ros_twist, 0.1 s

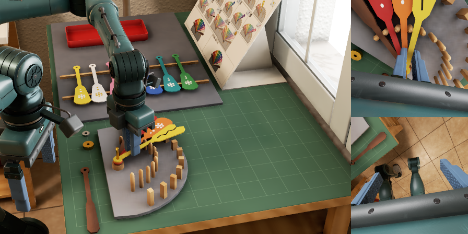R 385 -158 197, 0 0 -100, 0 -100 0, 110. L 477 136 44, 0 1 -100, 76 -64 -1, 12. Base. Camera 715 -800 808, -12 81 -58, 99 15 0

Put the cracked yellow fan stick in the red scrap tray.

right_twist: {linear: {x: 0.000, y: 0.000, z: 0.000}, angular: {x: 0.00, y: 0.00, z: 0.00}}
right_gripper: {position: 0.110}
left_twist: {linear: {x: 0.000, y: 0.000, z: 0.000}, angular: {x: 0.00, y: 0.00, z: 0.00}}
left_gripper: {position: 0.000}
cmd_vel: {linear: {x: 0.000, y: 0.000}, angular: {z: 0.00}}
